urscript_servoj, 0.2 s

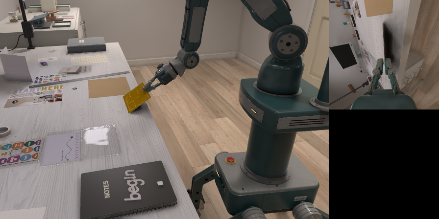R joints 25 39 135 -36 -51 -85, 492 -113 56, 83 13 -55, -54 -8 -84, 4. Base. Camera 542 860 476, -11 -88 -46, -99 12 0
servoj([0.4283, 0.6778, 2.3488, -0.6366, -0.8985, -1.4860])
rq_move(239)
set_base([0.000, 0.000, 0.0000])

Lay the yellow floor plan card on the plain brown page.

rq_move(255)
set_base([0.000, 0.000, 0.0001])
